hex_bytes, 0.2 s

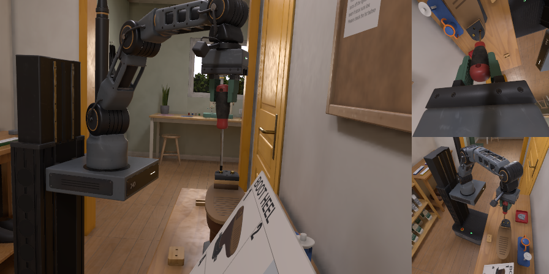R 41 15 767, 1 100 -1, -92 2 39, 31. Base. Camera 390, 1 14 99, 100 -5 0

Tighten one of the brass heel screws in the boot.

7F2806802806801D14C5D800800800
